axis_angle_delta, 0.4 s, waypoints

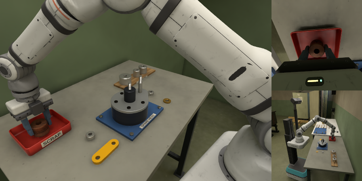R 596 361 34, 1 0 -100, 21 -98 0, 52. Base. Camera 73 395 432, 64 -57 -52, -66 -75 2

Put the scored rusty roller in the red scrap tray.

position: 0.0 0.0 -0.1; rotation: 0.53 -0.84 0.09 0.1; gripper: 4.5
base: 0.0 0.0 0.0
